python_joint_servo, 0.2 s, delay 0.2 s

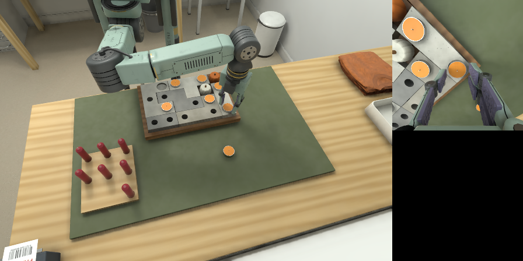R joints -2 105 -79 100 -73 98 -47, 512 397 89, 0 -1 -100, 48 88 -1, 43. Torso joints 617. Base. Camera 1011 282 701, -53 0 -85, -4 100 3
arm.servo_j([-0.034, 1.834, -1.380, 1.748, -1.270, 1.712, -0.814])
arm.gripper.move(0.043)
torso.move(0.617)
base.move(0.000, 0.000, 0.000)

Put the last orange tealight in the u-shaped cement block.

arm.servo_j([-0.026, 1.836, -1.408, 1.562, -1.298, 1.736, -0.891])
arm.gripper.move(0.050)
